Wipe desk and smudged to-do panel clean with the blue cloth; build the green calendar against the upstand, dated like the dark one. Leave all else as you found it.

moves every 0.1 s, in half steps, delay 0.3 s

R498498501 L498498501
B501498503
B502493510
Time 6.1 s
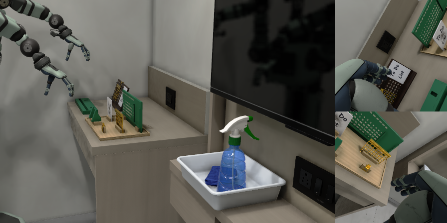C514 R395579622500600500600500505081t513490603i518589604m503590605r489590602e335497572 L389558726501600500400501496081t513510603i518411604m503411605r489410602e317489683

B504485520
B507477531
B510470541
L499498494 B513463551
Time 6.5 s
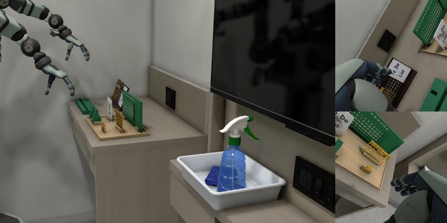C514 R396579624500600500600500507081t513490603i518589604m503590605r489590602e336497572 L388558727501600500400501494081t513510603i518411604m503411605r489410602e318489683

B515457559
R499500498 B517452566
B518449571
B520445576
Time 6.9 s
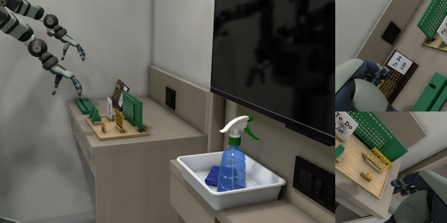C514 R403579626500600500598500520081t513490603i518589604m503590605r489590602e348497568 L382558727501600500402501481081t513510603i518411604m503411605r489410602e318489676

B521443580
B522441583
B522440584
B522440584
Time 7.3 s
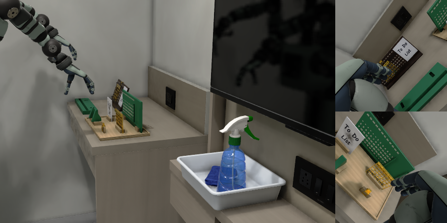C514 R414579631500600500592500540081t513490603i518589604m503590605r489590602e372497564 L372558726501600500408501461081t513510603i518411604m503411605r489410602e320489663

B522441582
B521444578
B520447574
B518451569
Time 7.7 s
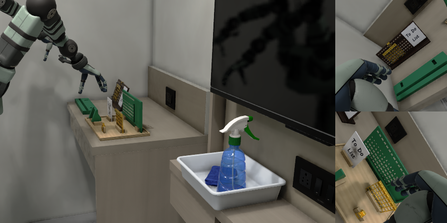C514 R425579641500600500579500561081t513490603i518589604m503590605r489590602e400497565 L361558723500600500420501440081t513510603i518411604m503411605r489410602e325489649

B515456561
B513462553
B511467545
B508474535
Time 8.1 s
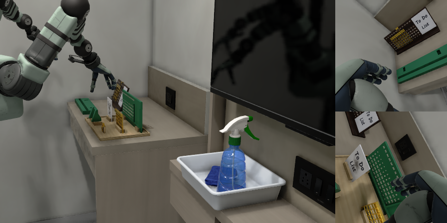C514 R432579651500600500565500576081t513490603i518589604m503590605r489590602e424497572 L353558718500600500434501424081t513510603i518411604m503411605r489410602e333489638

B505482525
B503490515
hold
hold
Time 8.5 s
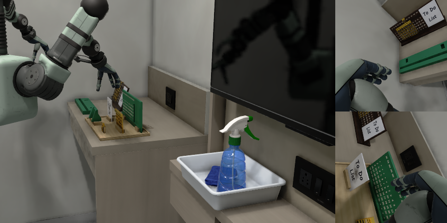C514 R436579658500600500555500583081t513490603i518589604m503590605r489590602e438497579 L349558714500600501444501417081t513510603i518411604m503411605r489410602e340489632

hold
hold
hold
R517498479499512492500t500501500i500499500m500499500r500499500
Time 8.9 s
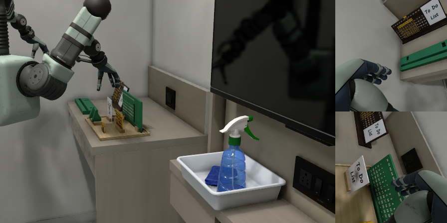C514 R435579659500600500554500584081t513490603i518589604m503590605r489590602e441497581 L347558714500600500446501416081t513510603i518411604m503411605r489410602e341489631

R535496461497524479500t500504501i500496501m500496500r500496500
R549494442495536469500t500507501i500493501m500492500r500492500
R561494430494544466500t500508501i500493501m500490500r500490500
R569494424495548463500t500507500i500494500m500495500r500495500
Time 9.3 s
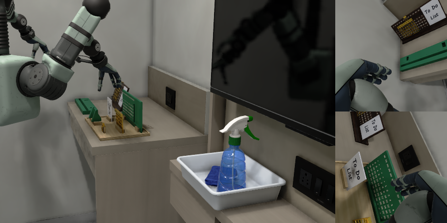C514 R438579657504600499558498581081t513490603i518588605m503589605r489589602e440496580 L348558714500600500446500416081t513510603i518411604m503411605r489410602e341489631

R573496422496550460500t500505500i500496500m500495500r500495500
R575502421497550464500t500504500i500496500m500496500r500497500
R573508418501548467500t500510501i500495501m500496500e459506546
R574514415507546471500t500502500i500499500m500499500r500499500e458508549
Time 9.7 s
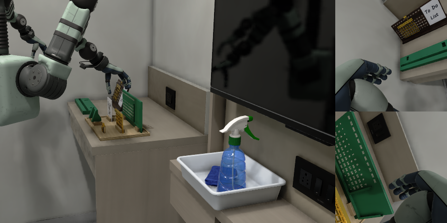C514 R452578642527596491578484560069t513499604i518580605m503580605r490580602e430491582 L347558714500600501446501416081t513510603i518411604m503411605r489410602e341489631

R572518414513542475500i500499500m500499500e469514549
R572522414516540478500i500501499e487522549
R572526414518538481500t500498500e505530550
R572528414520538480500e524538550
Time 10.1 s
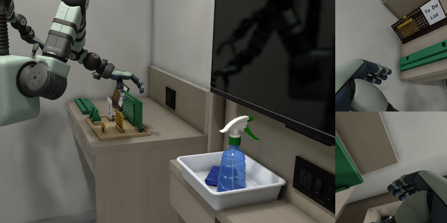C514 R468580625543588481588464530059t513505605i518576606m503577605r490578602e420492591 L347558714500600500446501416081t513510603i518411604m503411605r489410602e341489631

R572528414521536482500e528544549
R572526414520536487500e542538527
R571520417522534495500
R573518411522530506500
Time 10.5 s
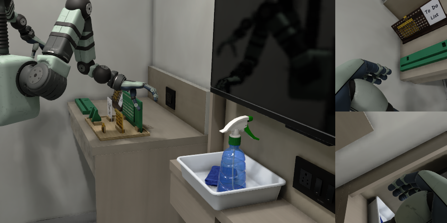C514 R483585607550584480586449500062t513502605i518577605m503576605r490578602e421497601 L347558714500600501446501416081t513510603i518411604m503411605r489410602e341489631

R574512409521528517500
R575504408522524530500
R574498411524520540500
R572496414525518546500
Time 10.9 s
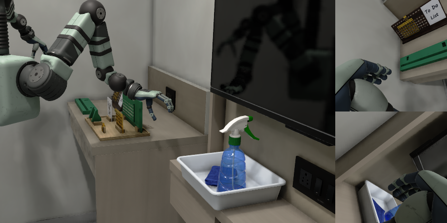C514 R499590590546587482583451473062t513502605i518577605m503576605r490578602e433502599 L347558714500600500446501416081t513510603i518411604m503411605r489410602e341489631

R568496420523514547500e522502390
R557494436519510538500e512506447
R541492454514508527500e508506483
R519494474508504514500e507506497
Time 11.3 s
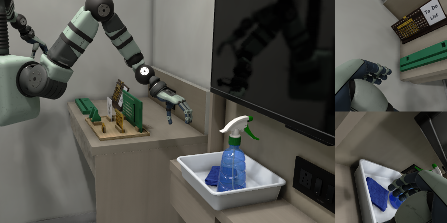C514 R515589571517598492587482453062t513502605i518577605m503576605r490578602e445497566 L347558714500600501446501416081t513510603i518411604m503411605r489410602e341489631

hold
R497498497500500500500
hold
R501500497
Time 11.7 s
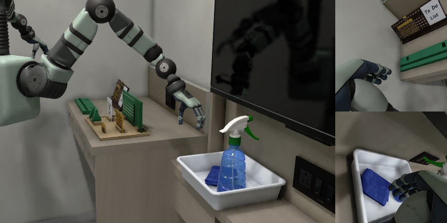C514 R522589563500600501586501449062t513502605i518577605m503576605r490578602e447498559 L348558714500600500446500416081t513510603i518411604m503411605r489410602e341489631

R518514486500494500500e514510511
R535534471500486500500e527522517
R556552454500478500500e544538520
R571560443502472499500e556554497
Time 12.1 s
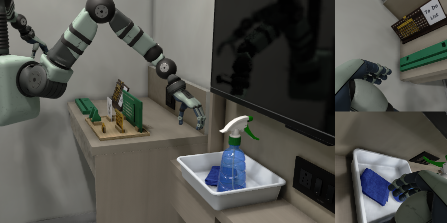C514 R523589562500600500586500449062t513502605i518577605m503576605r490578602e447498559 L347558714500600501446501416081t513510603i518411604m503411605r489410602e341489631

R581554436502470499500
R583542435502468499500
R569524444501472497500
R551508456501480497500
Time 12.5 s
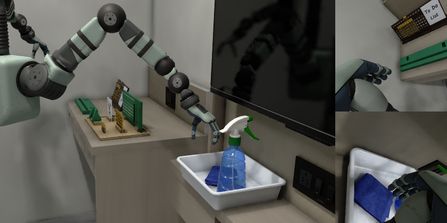C514 R536600553499600500594501465062t513502605i518577605m503576605r490578602e455505561 L348558714500600500446500416081t513510603i518411604m503411605r489410602e341489631

R527498477501490497500
hold
hold
hold
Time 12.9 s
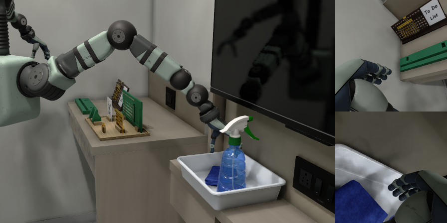C514 R549604542499600500598501482062t513502605i518577605m503576605r490578602e464517552 L348558714500600501446501416081t513510603i518411604m503411605r489410602e340489631

R497498499
hold
hold
R495496498
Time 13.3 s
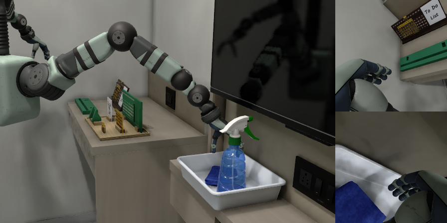C514 R550604542500600500598500482062t513502605i518577605m503576605r490578602e465518551 L347558714500600500446501416081t513510603i518411604m503411605r489410602e340489631

hold
hold
hold
R498500501
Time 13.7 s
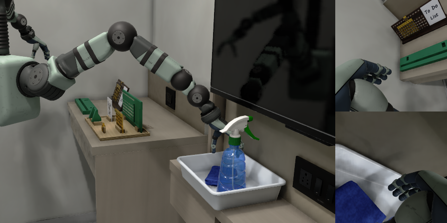C514 R550604541500600500598500482062t513502605i518577605m503576605r490578602e465518551 L348558714500600501446501416081t513510603i518411604m503411605r489410602e341489631

R500518504500502500500
R501538508500504500500
R502552510500506500500
R502556510500506500500
R501552508
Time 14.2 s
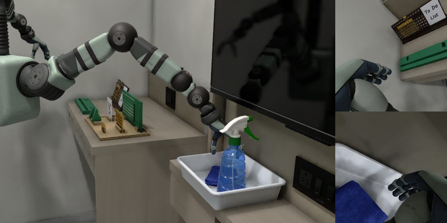C514 R550607542500600500598500481062t513502605i518577605m503576605r490578602e465519551 L347558714500600501446501416081t513510603i518411604m503411605r489410602e341489631

R500546504499502498500
R496542502
R496536500500502500500
R497524499
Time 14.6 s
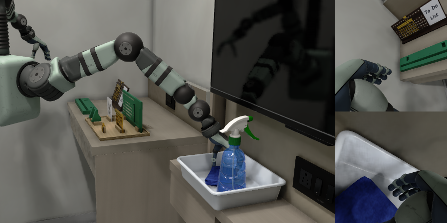C514 R551618544500600500598500478062t513502605i518577605m503576605r490578602e469526552 L348558714500600501446501416081t513510603i518411604m503411605r489410602e341489631

R497510499
R496506500
R497506499
R497504497
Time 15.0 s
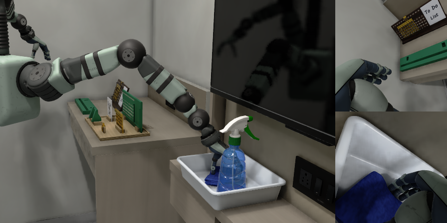C514 R551625544500600500597500477063t512501605i518577605m503576605r490578602e471531553 L347558714500600501446501416081t513510603i518411604m503411605r489410602e340489631

hold
hold
hold
Rt500504500i500495500m500497500r500497500
Rt500505500i500494500m500495500r500495500
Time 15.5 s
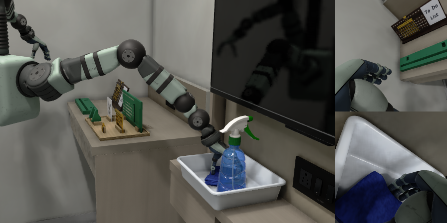C514 R551625544499600500597501477063t512501604i518577605m503576605r490578602e471532552 L347558714500600500446501416081t513510603i518411604m503411605r489410602e341489631

Ri500494500
R497502499t500506500i500494500m500495500r500495500
Ri500494500m500495500r500495500
Rt501506500i500494500m500495500r500495500
Rt501506500i500495500m500495500r500495500
Rt501506500i500495500m500495500r500495500
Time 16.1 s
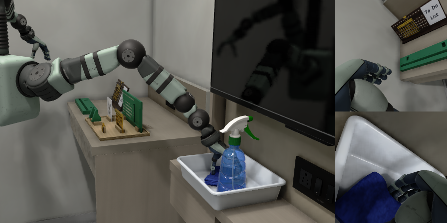C514 R551625545499600500597501477056t512503604i518570605m503571605r490573602e471532552 L347558714500600501446501416081t513510603i518411604m503411605r489410602e341489631

Rt500507500i500495500m500495500r500495500
R497504497m500495500r500495500
Rt500507500i500496500m500495500r500495500
R497502497i500496500m500495500r500495500
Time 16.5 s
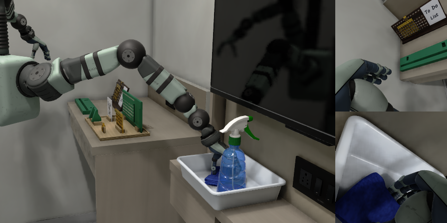C514 R551625544499600500597501477047t512506604i518564605m503566605r490567602e471532553 L347558714500600501446501416081t513510603i518411604m503411605r489410602e341489631

Rt501506501m500495500r500495500
Rt501506501i500496500m500495500r500495500
R497504499i500496500m500495500r500495500
R497504499t500506500i500496500m500495500r500495500
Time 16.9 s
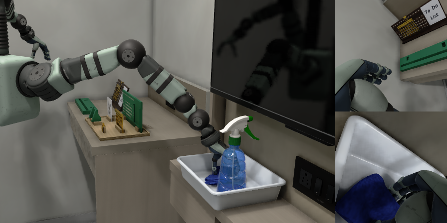C514 R551625544500600500597501477037t512510604i517560605m503560605r490561602e471532552 L347558714500600501446501416081t513510603i518411604m503411605r489410602e341489631

Rt500501500i500496500m500494500r500495500
Ri500495500m500494500r500495500
R497502497i500495500m500494500r500495500
Ri500495500m500494500r500494500
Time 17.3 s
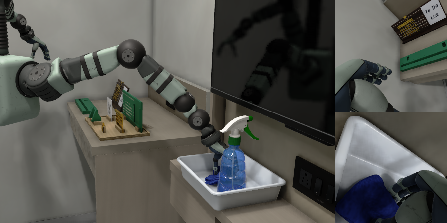C514 R551625544500600500597500477031t512512605i517556605m503555606r490556602e471532553 L347558714500600501446501416081t513510603i518411604m503411605r489410602e341489631

Ri500495500m500494500r500494500
R496504500i500494500m500494500r500494500
Ri500494500m500493499r500494500
Ri500494500m500493499r500494500
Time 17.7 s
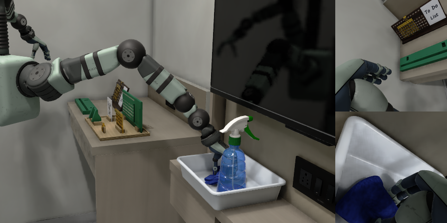C514 R551625544500600500597500477026t512511605i517551605m503548606r490550602e471532552 L347558714500600501446501416081t513510603i518411604m503411605r489410602e341489631

Ri500493499m500494499r500494499
R495502498i500493498m500495499r500495499
R495504498t501511499i500495498m500497498
Rt501520497i499492497m501495497
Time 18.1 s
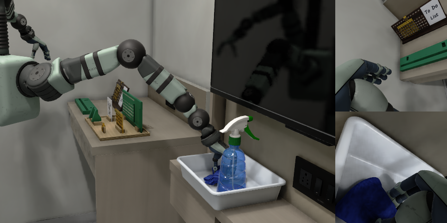C514 R551624544500600500597500477022t512510605i518546606m503543606r490543603e471532553 L347558714500600501446501416081t513510603i518411604m503411605r489410602e341489631

Rt502528494i499489495m501494496
R497502499t502528494m501493496
Rt502527494i498489495m501492496
Rt502528494
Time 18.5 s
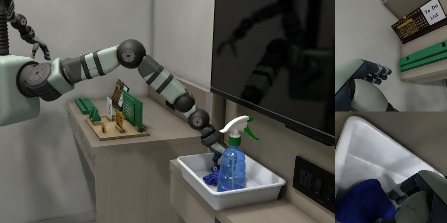C514 R551625544500600500597500477018t512510605i518541605m503540606r489539602e471532553 L347558714500600501446501416081t513510603i518411604m503411605r489410602e341489631

Rt503530494i495489495
R497504497t503529493i497487494
Rm500491496
R497504497t503530493
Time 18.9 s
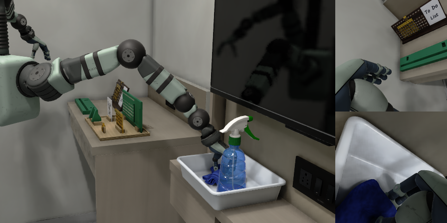C514 R551624545500600500597501477015t512512604i518540605m504540606r489539602e471532553 L347558714500600500446501416081t513510603i518411604m503411605r489410602e341489631

Ri497488494
hold
hold
R497502497
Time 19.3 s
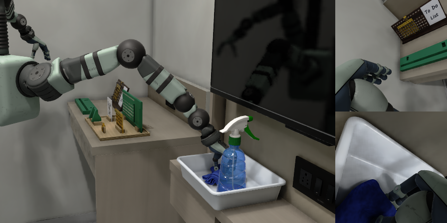C514 R551624545500600500597500477014t512513605i519539605m502540606r489539603e471532553 L347558714500600501446501416081t513510603i518411604m503411605r489410602e341489631

hold
hold
R497504497
hold
hold
R497502497
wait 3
Lr500501500
Li501500500m501500500r500517501
Li502500500r501544490
Lm502500500r502554465
Lr502540456
hold
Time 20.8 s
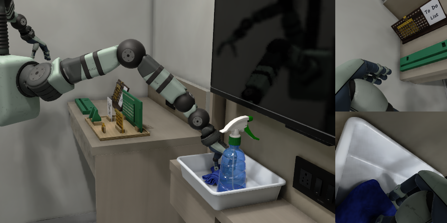C514 R551624545500600500597500477014t512513605i518540605m502540606r489539603e471531553 L347558714500600501446501416081t513510603i518411604m503411605r489413603e341489631

hold
Lr500501495
Lr500499496
hold
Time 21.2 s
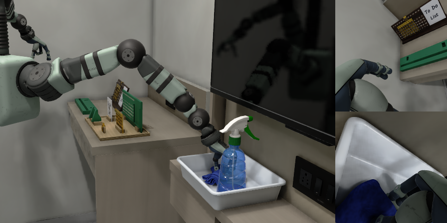C514 R551624545500600500597500477014t512513605i518540605m502540606r489539603e471531553 L347558714500600501446501416081t513510603i520411604m505411605r491467563e341489631

hold
hold
L515510485500508500500t500498501i500504501m500502500
L534520468502518499500t500495501i500508501m500505500
